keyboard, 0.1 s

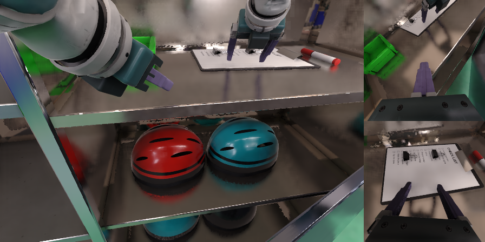R 164 122 487, 12 69 72, 99 0 -17, 70. L -29 116 292, 33 57 75, 79 28 -55, 0. Head -54 33. Camera 996, 0 55 84, 100 0 0

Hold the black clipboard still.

R> d19 r2 w10 q1 x20
